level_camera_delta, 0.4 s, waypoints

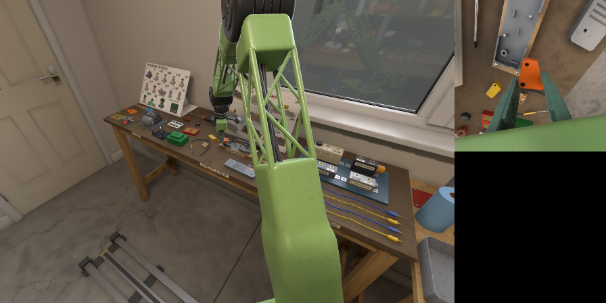R -31 577 838, -1 100 6, 7 6 -100, 36. Head -12 38. Camera 652, 0 61 79, 100 0 0

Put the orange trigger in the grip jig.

R556515495494526499493 E499500
